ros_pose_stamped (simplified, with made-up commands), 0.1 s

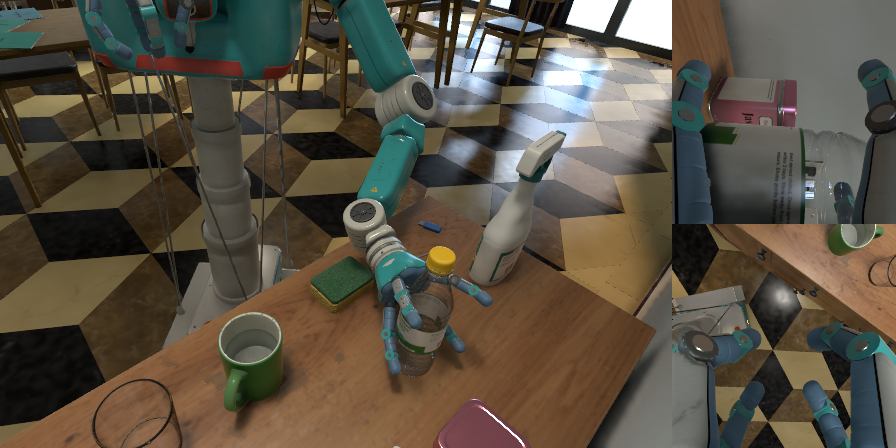R 449 88 376, 10 17 -98, 56 -82 -8, 49, tips 0 -32 123, 32 0 123, 0 31 123, -32 0 123. L 639 470 103, 90 43 -4, -29 68 67, 126, tips 0 73 123, 73 0 123, 0 -73 123, -73 0 123. Camera 964 330 544, -77 0 -64, -5 100 6
right_pose: {position: {x: 0.4487, y: 0.0883, z: 0.3760}, orientation: {x: -0.952, y: -0.289, z: -0.075, w: 0.067}}
right_gripper: {position: 0.0492}
right_thumb: {thumb_x: 0.0000, thumb_y: -0.0316, thumb_z: 0.1231}
right_index: {index_x: 0.0316, index_y: 0.0000, index_z: 0.1232}
right_middle: {middle_x: 0.0000, middle_y: 0.0309, middle_z: 0.1227}
right_ring: {ring_x: -0.0319, ring_y: 0.0000, ring_z: 0.1228}
left_pose: {position: {x: 0.6388, y: 0.4697, z: 0.1032}, orientation: {x: 0.104, y: 0.715, z: 0.385, w: 0.575}}
left_gripper: {position: 0.1261}
left_thumb: {thumb_x: 0.0000, thumb_y: 0.0729, thumb_z: 0.1228}
left_index: {index_x: 0.0726, index_y: 0.0000, index_z: 0.1233}
left_middle: {middle_x: 0.0000, middle_y: -0.0730, middle_z: 0.1229}
left_ring: {ring_x: -0.0726, ring_y: 0.0000, ring_z: 0.1234}

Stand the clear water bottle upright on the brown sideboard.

right_pose: {position: {x: 0.4486, y: 0.0884, z: 0.3761}, orientation: {x: -0.952, y: -0.289, z: -0.075, w: 0.067}}
right_gripper: {position: 0.0495}
right_index: {index_x: 0.0318, index_y: 0.0000, index_z: 0.1231}
right_middle: {middle_x: 0.0000, middle_y: 0.0313, middle_z: 0.1225}
right_ring: {ring_x: -0.0320, ring_y: 0.0000, ring_z: 0.1228}
left_pose: {position: {x: 0.6164, y: 0.4634, z: 0.1076}, orientation: {x: 0.101, y: 0.715, z: 0.388, w: 0.573}}
left_thumb: {thumb_x: 0.0000, thumb_y: 0.0733, thumb_z: 0.1228}
left_index: {index_x: 0.0732, index_y: 0.0000, index_z: 0.1234}
left_middle: {middle_x: 0.0000, middle_y: -0.0735, middle_z: 0.1230}
left_ring: {ring_x: -0.0728, ring_y: 0.0000, ring_z: 0.1233}
